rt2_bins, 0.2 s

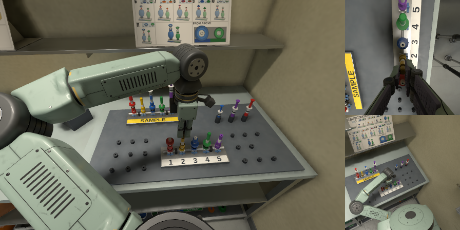R 572 -23 155, 0 0 -100, -99 -11 0, 9. Base. Camera 239 3 535, 74 3 -67, 4 -100 0

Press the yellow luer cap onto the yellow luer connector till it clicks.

0 128 128 124 128 128 128 254 128 128 128
